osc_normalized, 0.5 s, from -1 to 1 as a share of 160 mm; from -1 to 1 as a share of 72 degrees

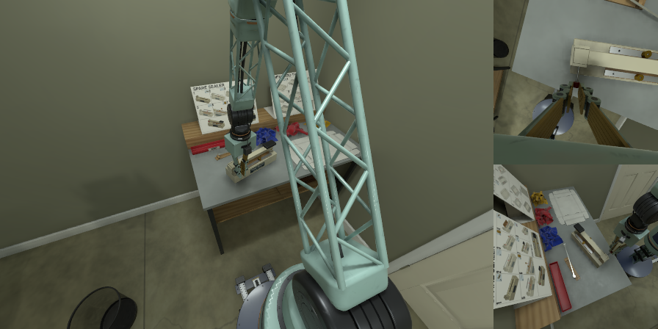R 632 -21 116, 0 1 -100, 27 -96 -1, 14. Camera 55 180 792, 65 -26 -71, -37 -93 0

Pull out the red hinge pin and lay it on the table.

[-0.150, -0.041, 0.092, 0.000, 0.000, 0.000, 0.91]
